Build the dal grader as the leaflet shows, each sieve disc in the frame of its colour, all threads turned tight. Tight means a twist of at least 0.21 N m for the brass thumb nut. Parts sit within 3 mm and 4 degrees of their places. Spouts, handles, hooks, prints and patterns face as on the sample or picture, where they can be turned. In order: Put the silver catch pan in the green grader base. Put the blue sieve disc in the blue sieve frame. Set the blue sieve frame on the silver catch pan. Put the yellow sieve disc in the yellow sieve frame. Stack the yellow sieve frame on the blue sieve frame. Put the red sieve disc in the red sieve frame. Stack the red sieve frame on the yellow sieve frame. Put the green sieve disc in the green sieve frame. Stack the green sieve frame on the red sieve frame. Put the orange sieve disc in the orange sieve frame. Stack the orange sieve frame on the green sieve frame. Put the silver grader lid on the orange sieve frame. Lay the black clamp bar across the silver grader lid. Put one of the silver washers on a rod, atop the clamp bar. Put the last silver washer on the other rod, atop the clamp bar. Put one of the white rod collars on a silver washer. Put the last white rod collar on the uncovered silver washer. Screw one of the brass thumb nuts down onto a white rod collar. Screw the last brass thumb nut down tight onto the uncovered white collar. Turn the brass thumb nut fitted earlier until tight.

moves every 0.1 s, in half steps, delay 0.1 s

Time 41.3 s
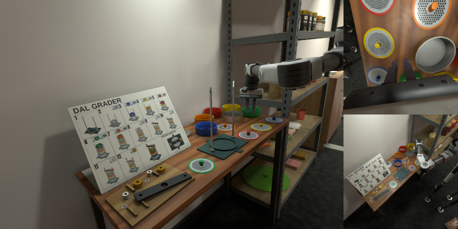C518 R603586503500600500415500553019e600524413

hold
hold
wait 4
R492498507
R485494517
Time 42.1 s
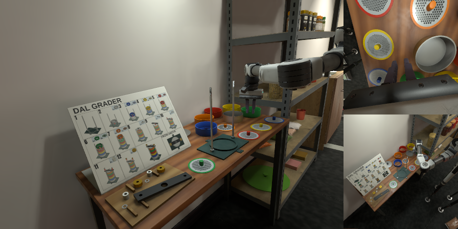C518 R602586504500600500416500555019e600524413

R474492530
R466494536
R472502530
R483508519
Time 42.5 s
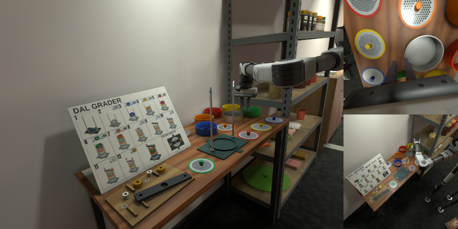C518 R596585511500600500416500555019e597524420

R493508509
R498504502
hold
hold
hold
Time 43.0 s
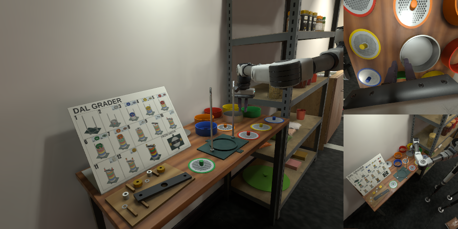C518 R595586512500600500416500555019e597524421

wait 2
R500508500
R500520500e500502502
R500530500
R500534500
